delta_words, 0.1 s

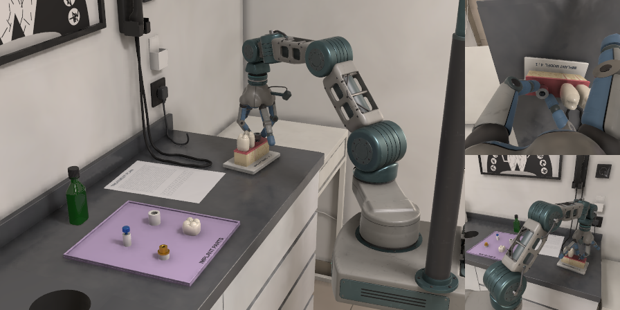R 68 747 1932, 0 100 0, -95 0 -31, 21, tips 0 -20 158, 124 0 138, 0 20 159, -124 0 138. Camera 837, 0 39 92, 100 1 0

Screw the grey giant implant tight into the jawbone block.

R left 1 down 1 near 1 cw 14 close 16t500504497i495500505m500494496r506500506
